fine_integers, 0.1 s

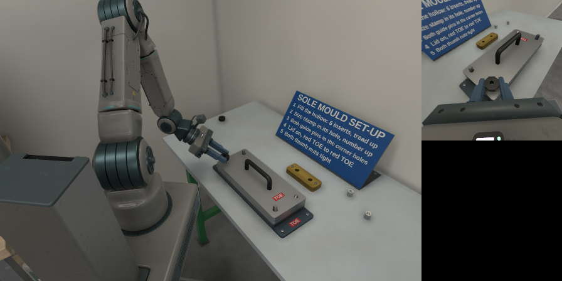R 370 -171 87, -4 -80 -60, -100 5 0, 30. Base. Camera -366 -315 711, 78 20 -59, 18 -98 -9
36974,-17117,8743,16200,-16994,8103,3027,0,0,0

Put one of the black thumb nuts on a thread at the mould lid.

36987,-17109,8319,16159,-17020,8081,2535,-10,0,-2
